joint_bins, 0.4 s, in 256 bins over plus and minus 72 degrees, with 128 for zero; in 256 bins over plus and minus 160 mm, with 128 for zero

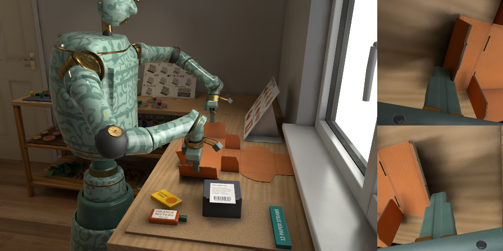R joints 54 45 -64 106 99 -91 80, 438 -156 74, 1 33 -94, 0 -94 -33, 0. L joints 90 67 -111 95 123 -64 37, 443 340 75, 1 -34 -94, 1 -94 34, 0. Torso joints 350. Base. Camera 591 -1223 610, -16 93 -32, 99 17 1

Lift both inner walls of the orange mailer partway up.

145 115 119 131 134 111 155 0 144 122 123 144 120 120 159 0 127 128 128 128
